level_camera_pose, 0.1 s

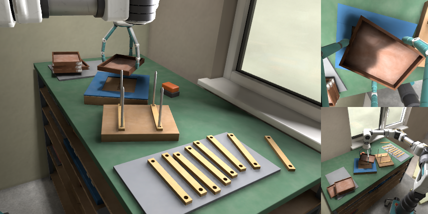R -123 337 1097, 1 100 3, -28 4 -96, 142, tips 0 -73 200, 70 39 199, -69 39 199. Base. Camera 1290, 4 44 90, 100 -8 0
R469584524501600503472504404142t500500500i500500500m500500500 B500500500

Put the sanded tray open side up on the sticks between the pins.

R472573517501600502452502412127t500509501i476493502m525492502
